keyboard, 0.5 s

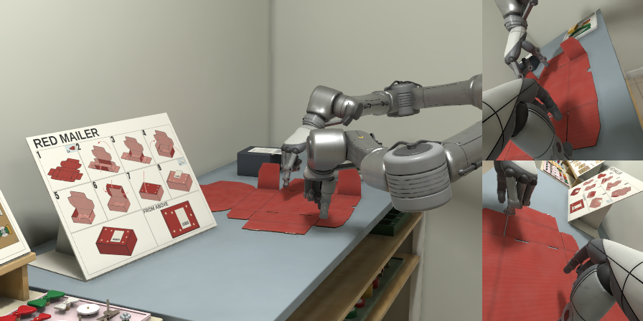R 158 439 1818, -1 100 -1, -77 -1 -64, 58, tips 10 0 134, 16 102 135, 7 47 81, -11 43 72. L 193 466 1594, 0 99 14, 4 14 -99, 22, tips 15 -24 122, 17 -78 123, 7 -47 81, -11 -43 72. Camera 1259, 0 21 98, 100 0 0

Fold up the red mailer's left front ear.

R> f32 x1 L> d1
